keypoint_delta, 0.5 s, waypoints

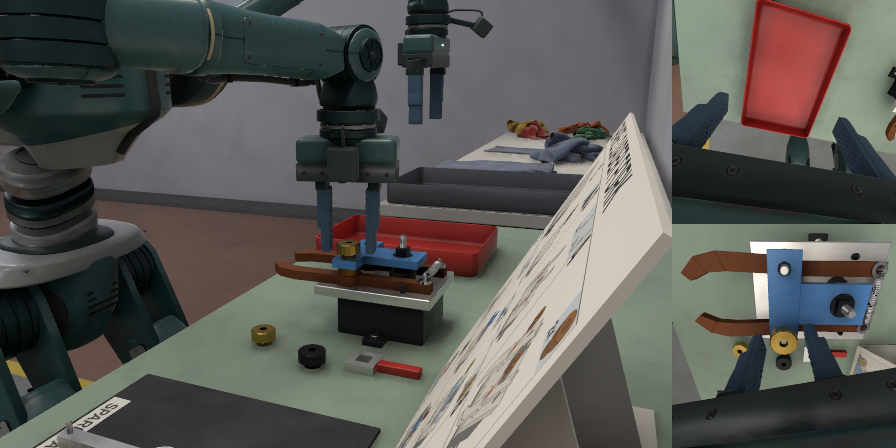R 12 187 680, -1 100 0, 98 1 -19, 41. L 145 63 997, 0 100 0, -40 0 -92, 110. Base. Camera 294, 0 24 97, 100 2 0

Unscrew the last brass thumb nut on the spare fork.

R499504500522501499479500499 L500500500 B500500500
